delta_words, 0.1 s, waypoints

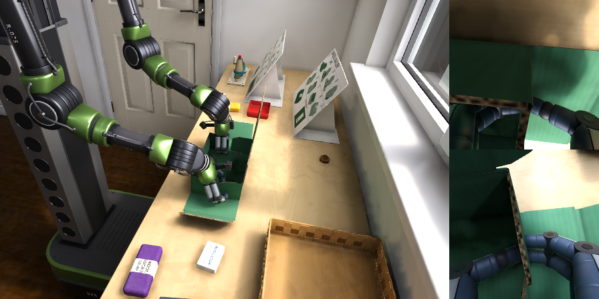R 34 686 671, 48 87 -11, -21 -1 -98, 0, tips 0 -5 126, 12 8 129, -12 9 132. L 35 695 923, 12 99 -8, 22 5 97, 0, tips 0 6 126, 12 -8 129, -12 -9 131. Base. Camera 698, 3 60 80, 100 -5 0

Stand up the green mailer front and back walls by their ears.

R left 4 down 14 away 2 tipleft 1t500511494i500490495m500488492 L right 2 down 6 tipright 1 open 1t500490495i500510495m500512492 B500500500
